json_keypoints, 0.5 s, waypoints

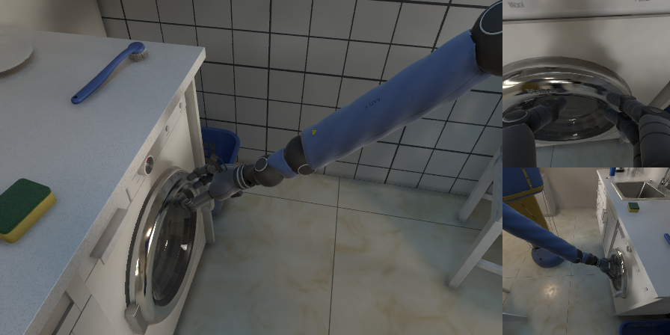R 1039 126 617, 64 56 -53, 62 -78 -8, 67, tips 0 -45 176, 15 44 178, -15 44 178. Camera 369 351 1389, 60 -38 -71, -54 -84 0
{"arm": {"points": [962.3, 58.9, 680.8, 1012.1, 159.6, 620.2, 1065.5, 91.7, 613.4], "thumb": [0.0, -45.3, 176.2], "index": [15.2, 44.1, 178.3], "middle": [-15.2, 43.6, 177.6]}}

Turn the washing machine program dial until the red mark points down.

{"arm": {"points": [913.7, 32.8, 722.7, 972.3, 142.7, 695.5, 1017.6, 77.4, 663.9], "thumb": [0.0, -44.4, 177.2], "index": [15.2, 43.8, 177.7], "middle": [-15.2, 43.8, 177.7]}}
